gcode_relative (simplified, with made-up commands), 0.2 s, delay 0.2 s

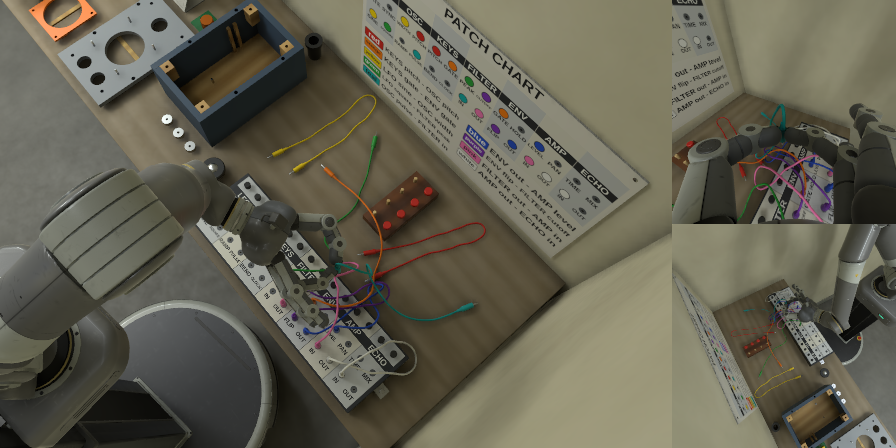R 480 -254 231, 28 -89 -35, -96 -29 -2, 3, tips 0 -15 159, 30 94 177, 0 11 161, -30 94 177. Base. Camera 311 -425 1184, 23 22 -95, 66 -75 -2

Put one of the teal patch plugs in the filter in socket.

G91 G1 X-32.4 Y34.4 Z-32.8 A0.0 B0.0 C0.0 S0.5
